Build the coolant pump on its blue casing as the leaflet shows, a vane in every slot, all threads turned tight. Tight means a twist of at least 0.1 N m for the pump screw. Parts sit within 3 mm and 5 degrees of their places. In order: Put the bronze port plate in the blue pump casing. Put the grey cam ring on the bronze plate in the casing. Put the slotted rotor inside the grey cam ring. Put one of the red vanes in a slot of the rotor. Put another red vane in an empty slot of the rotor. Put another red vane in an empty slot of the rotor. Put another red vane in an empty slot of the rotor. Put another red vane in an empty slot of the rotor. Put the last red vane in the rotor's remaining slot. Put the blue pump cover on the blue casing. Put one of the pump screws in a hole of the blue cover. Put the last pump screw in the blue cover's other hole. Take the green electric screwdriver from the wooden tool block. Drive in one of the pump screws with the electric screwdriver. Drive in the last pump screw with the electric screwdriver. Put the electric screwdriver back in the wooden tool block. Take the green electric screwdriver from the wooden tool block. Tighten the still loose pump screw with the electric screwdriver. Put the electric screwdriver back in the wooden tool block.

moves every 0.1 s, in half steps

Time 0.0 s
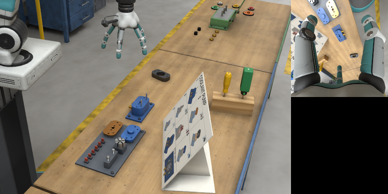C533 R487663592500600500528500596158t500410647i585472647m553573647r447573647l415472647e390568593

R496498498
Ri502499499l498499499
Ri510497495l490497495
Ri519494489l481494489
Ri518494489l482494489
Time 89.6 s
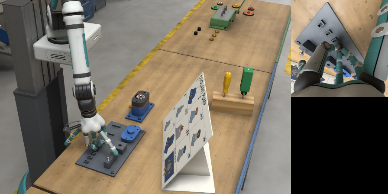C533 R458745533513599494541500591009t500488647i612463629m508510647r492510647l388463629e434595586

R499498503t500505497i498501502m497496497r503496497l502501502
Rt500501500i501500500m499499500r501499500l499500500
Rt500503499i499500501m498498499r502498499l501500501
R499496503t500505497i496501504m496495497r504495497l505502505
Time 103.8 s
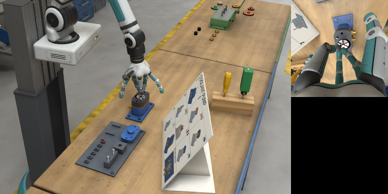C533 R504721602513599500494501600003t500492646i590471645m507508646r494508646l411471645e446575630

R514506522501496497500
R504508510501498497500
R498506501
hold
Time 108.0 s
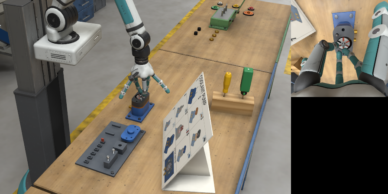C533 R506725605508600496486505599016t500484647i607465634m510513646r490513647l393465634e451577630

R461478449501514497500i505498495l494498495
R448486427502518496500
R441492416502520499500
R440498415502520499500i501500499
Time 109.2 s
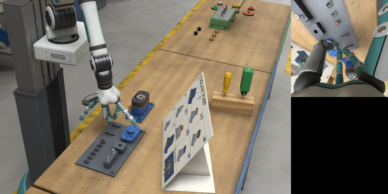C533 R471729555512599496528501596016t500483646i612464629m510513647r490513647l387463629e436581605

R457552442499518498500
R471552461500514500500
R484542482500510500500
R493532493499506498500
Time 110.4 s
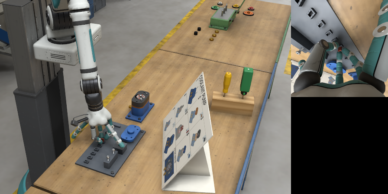C533 R464745545513599495540500591016t500483646i612464629m510513647r490513647l387463629e437592590

hold
hold
R500498504
hold
hold
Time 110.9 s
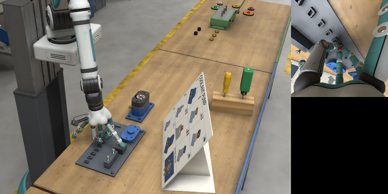C533 R464745545513599495540500591016t500483646i612464629m510513647r490513647l387463629e437592591

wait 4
R498496501t500503500m498498500r502497500
Rt500505500m497496500r503496500
Rt500505500m497496500r503496500
Rt500502500m499499500r501499500
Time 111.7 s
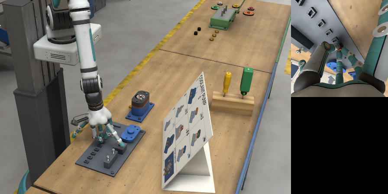C533 R464745545513599495540500591008t500488647i612464629m508510647r493510647l387463629e437592591

Rt500504498i499500501m497497498r503497498l501500501
Rt500501500i501500500m498499500r501499500l500500499
Rt500501499i500500501m498498499r502498499
Rt500504498i497501503m497496498r503496498l501500501
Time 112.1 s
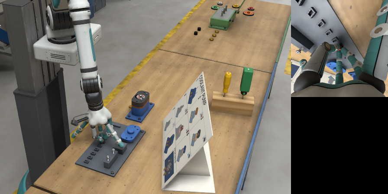C533 R464745545513599495540500591006t500490646i613463629m507509647r493509647l390464632e437592591

Rt500508496i494502505m495494496r505494496l503501503
Ri492502507l505502504
R498494501i494502505m495494496r505494496l507502505
R498486501i496501503l506502505
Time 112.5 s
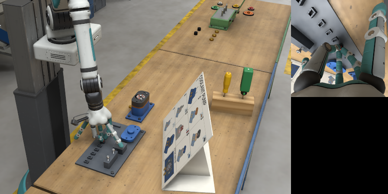C533 R464744545513599495540500591003t500492645i603466637m506508646r494508646l396466637e437592591

R498478501t500505497i497501502l506502504
R498472501i497501502m495495496r505495496l506502504
R503462508500504500500i498501502
R509450518500510500500i497501502m496496497r504496497l505502503
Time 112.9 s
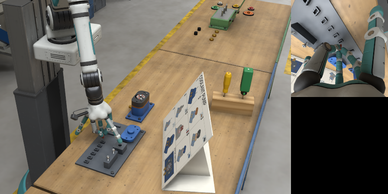C533 R464737546513599494543500590003t500491645i601467640m506507646r494507646l402468641e436588595

R524444535500514500500t500505498i498501501
R539444556501518502500i500500499l504501502
R549452571501520502500
R556462578500520500500t500504497l503501501
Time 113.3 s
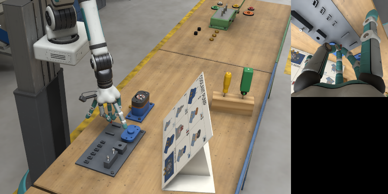C533 R473726559511599493555500584003t500491646i595469643m507508646r494507646l407470643e436579608

R557472580500520500500t500503498m496497498r504497498
R558478582500522500500i506498496m497497498r503497498
R556484583502522499500r504497497l499500499
R558486582502522499500i506498496r503497497
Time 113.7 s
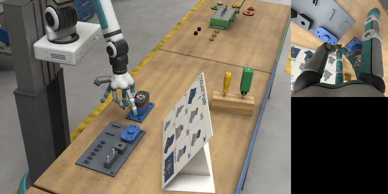C533 R486722577510599490567501574003t500491646i598468641m507508647r494508646l408470644e440575620

R558490582502522499500l498499499
R558492582502520499500
R554496580502520499500t500504498m496496497r504496498
R550500573502520499500l502501501
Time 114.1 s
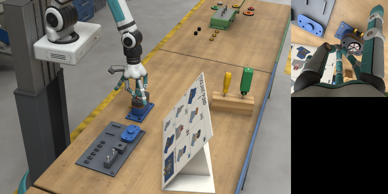C533 R499721594508599489578501563003t500491646i601467639m507508647r493508646l407469643e444574629

R541502559502516499500t500505497i499500500r504495497l503501502
R530504540499510498500
R515508524499506498500t500504498r504496497
R504510510i503499498l499500500
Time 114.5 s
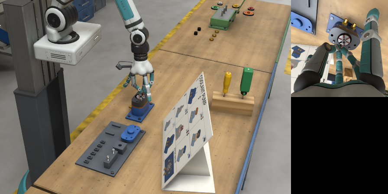C533 R505722602507599488582501557003t500491646i596468642m507508647r494508646l409470645e448575632

R498508501t500503498l498500499
R496502498502500499500i505498496
Ri504499497m497497498r503497498l498499498
hold
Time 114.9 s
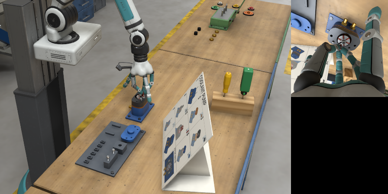C533 R505723602508599488582500557003t500491645i599468641m507508647r493508647l407470643e449576632

Rt500504498m496496497r504496497l499499499
Ri503499498l500500501
R497500499i502499498l502501501
R496500498
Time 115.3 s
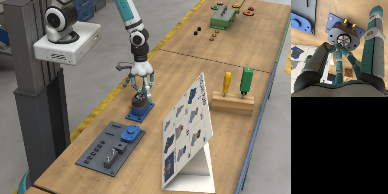C533 R505723602508599488582500557003t500491646i600467640m507508646r494507646l408470644e449576632

hold
Ri497501502
Ri495502503
hold
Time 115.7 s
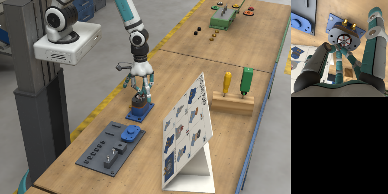C533 R505723602508599488582500557003t500491646i597468641m507508646r494507646l409470644e449576632

hold
Ri497501502
hold
hold
R499500498
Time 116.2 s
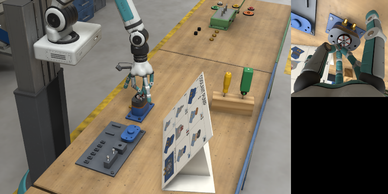C533 R505723602508599488582500557003t500491646i594469643m507508646r494507646l409470644e449576632

R499504498501498497500
R497508499501496497500
R497508499
R497508499
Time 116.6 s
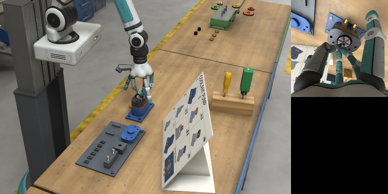C533 R505725602509599489581499558003t500491646i594470644m507508646r494507646l409470644e450576631

R497508499
R497508499
R497508499
R497506499
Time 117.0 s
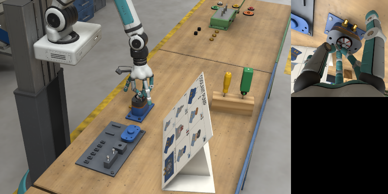C533 R505727602509599489581499558003t500491646i594470644m507508646r494507646l409470644e452577630

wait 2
Ri501500499l499500500
hold
Rt500502499m498498499r502498499
Rt500501500i500500501m499500500r500499500l501500500
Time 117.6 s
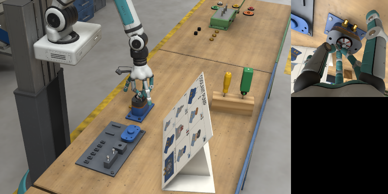C533 R505727602509599489581499558004t500491646i594469643m507508647r493508647l407470643e452577630

Rt500499500m500501500r500501500
Rm501501500r500501500
Rt500499499i500500499r500501499
Rt500498500i502499499m501501500r499501500
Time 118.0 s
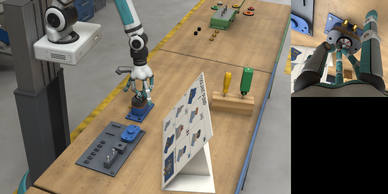C533 R505727602509599489581499558007t500489645i594470644m508509647r493509647l409470644e452577630

Rt500495500m503504500r497504500l499500499
Rt500491501i513496490m505507500r495507500l490497495
Rt500489501i511496492m506509500r494509500l488496493
Rt500488501i514495489m506510500r493510500l485495490
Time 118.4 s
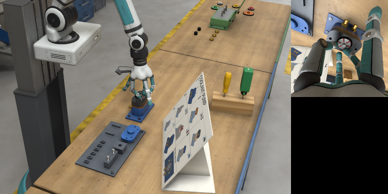C533 R505727602509599489581499558025t500479646i600467640m512516647r488516646l399467638e452577630

Ri513496490l489496492
Rr497505500l492497493
Rl495498495
Ri503499497m501501500l497499497
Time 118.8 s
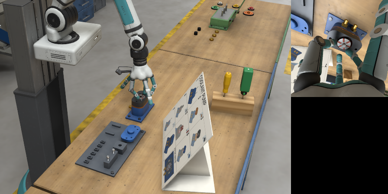C533 R505727602509599489581499558038t500473647i611464631m516522647r484522646l389464630e452577630

hold
hold
R497494502496504505500l499500500
R494492506493510511500
R493490507491512515500
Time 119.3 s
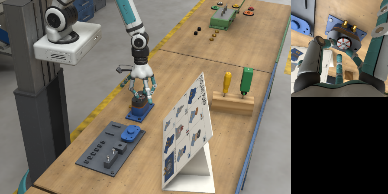C533 R504727603504599486583504555039t500473647i612464629m516522647r483522647l387463629e453577631

R493490507488514519500
R493492507487514517500
R493498504488512515500
R494504501494506509500
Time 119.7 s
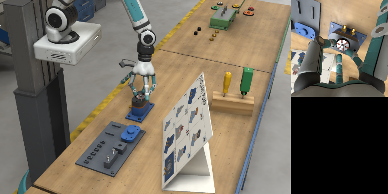C533 R503725604490597477587520546039t500473647i612464629m516522647r483522647l387463629e457579634

R496506500
hold
R497500499500500500500
hold
hold
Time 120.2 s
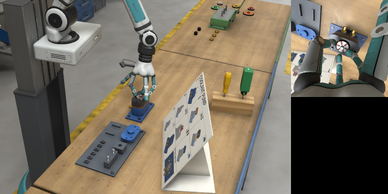C533 R503726604489597477587521545039t500473647i612464629m516522647r483522647l387463629e458580634

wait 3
R497502499
R497504499
R497504499
hold
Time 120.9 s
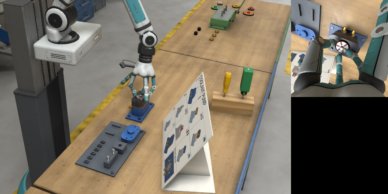C533 R503727604489597477587521545038t500473647i612464629m516522646r483522647l387463629e458580634

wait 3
R498500497m501501501
R497500495
R496500493
Rm501502501
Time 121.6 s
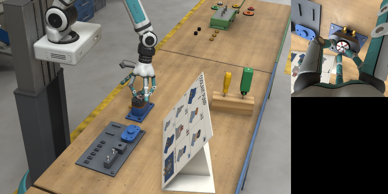C533 R503727603489597477587521545038t500473647i612464629m516521646r483522647l387463629e458580634

R495500496
R495500496
R494500494
Rm501502501
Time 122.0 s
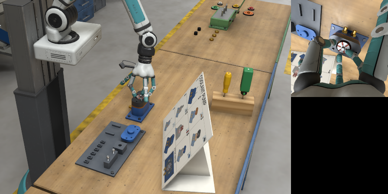C533 R502727603489597477587521545038t500473647i612464629m516522646r483522647l387463629e458580634

hold
R497498499m501502502
R499494498
R498490497
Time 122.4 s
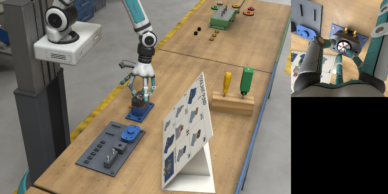C533 R502727603489597477587521545039t500473647i612464629m516523648r483522647l387463629e458580634

R497484499m501501500
R497482502m500499499
R499482503
R500488500
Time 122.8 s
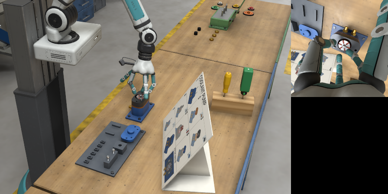C533 R502723603489597477587521545039t500473647i612464629m517523647r483522647l387463629e455578635

hold
hold
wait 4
R497504502
R497510502
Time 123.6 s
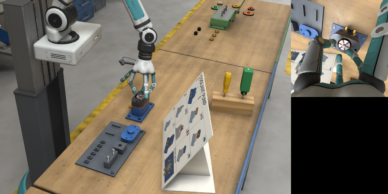C533 R502723603489597477587521545039t500473647i612464629m517523647r483522647l387463629e455578635

R498514501
R498514501
R498510501
R497508499
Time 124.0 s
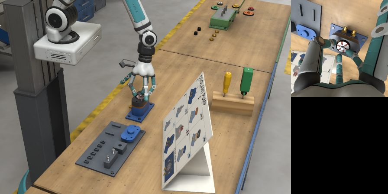C533 R502727604489597477587521545039t500473647i612464629m517523647r483522647l387463629e458580634

R497506499
hold
R497502499
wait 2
R496498498m501502501
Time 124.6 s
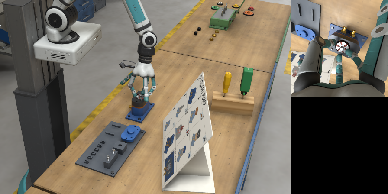C533 R502727604489597477587521545038t500473647i612464629m515521646r483522647l387463629e458580634

R496494498
R498494501m501502501
R500496504
R500498504m500500499
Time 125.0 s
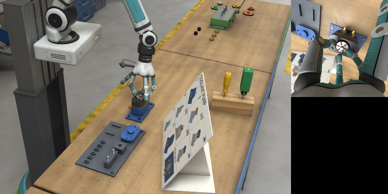C533 R503727604489597477587521545039t500473647i612464629m516523647r483522647l387463629e458580634

R499502503m500499500
R498504501
R497504499
Rm500501500
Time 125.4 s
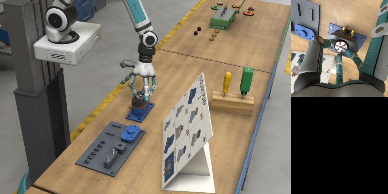C533 R503727605489597477587521545038t500473647i612464629m516521646r483522647l387463629e459580634

Rm501502501
hold
R497500495
Rm501503501
R494500494m501503501
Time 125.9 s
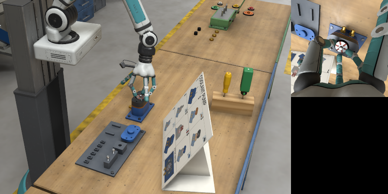C533 R503727604489597477587521545038t500473647i612464629m516521646r483522647l387463629e459580634

R494502494
R496502493m501502502
R496502493
hold
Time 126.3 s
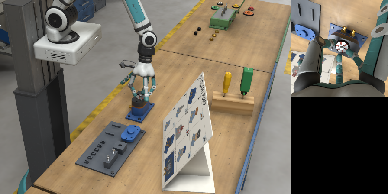C533 R503727604489597477587521545039t500473647i612464629m517523647r483522647l387463629e458580634

R493504493
R493504493
R493504493m499501501
hold
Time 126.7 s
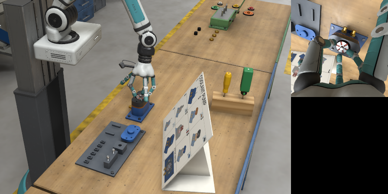C533 R502727603489597477587520545040t500473647i612464629m518524647r483522647l387463629e458580634

R494504494498502501500
Rm498500500
R496500493m498499500
R494496494m497499500
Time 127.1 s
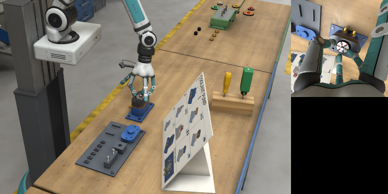C533 R502727603489597477587520545041t500473647i612464629m519525648r483522647l387463629e458580634

R495490496m497498500
R496486498m496496499
R496482498m496495498
R497480499m499498499
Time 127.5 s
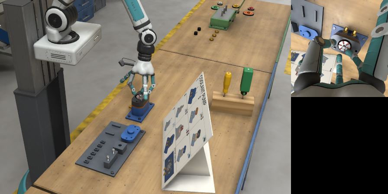C533 R502724603489597477587521544038t500473647i612464629m515522647r483522647l387463629e456578634

hold
Rm501501500
hold
hold
hold
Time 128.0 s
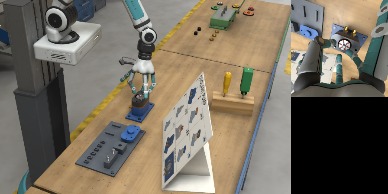C533 R502723603488597477587521544039t500473647i612464629m516522647r483522647l387463629e455578635

R497498499
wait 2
R493494474503500498500
R486490447507500496500
R481494424510502494500
